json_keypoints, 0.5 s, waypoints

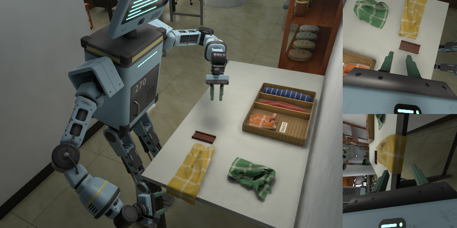R 382 -395 823, 24 85 -47, 34 -53 -78, 61. L 404 167 1004, 18 -56 -81, -98 -10 -16, 35. Base. Camera 809 -987 1825, -41 69 -60, 88 46 -7
{"right": {"points": [352.9, -496.7, 879.3, 368.3, -373.4, 854.6, 395.6, -416.3, 791.1]}, "left": {"points": [381.9, 234.1, 1100.9, 377.1, 164.2, 999.7, 431.0, 169.6, 1008.3]}, "base": [0.0, 0.0, 0.000]}

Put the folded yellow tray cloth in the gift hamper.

{"right": {"points": [344.7, -477.9, 814.0, 390.7, -360.6, 835.2, 395.6, -379.7, 750.2]}, "left": {"points": [382.1, 233.9, 1100.5, 377.4, 164.0, 999.4, 431.3, 169.5, 1007.9]}, "base": [0.0, 0.2, 0.000]}
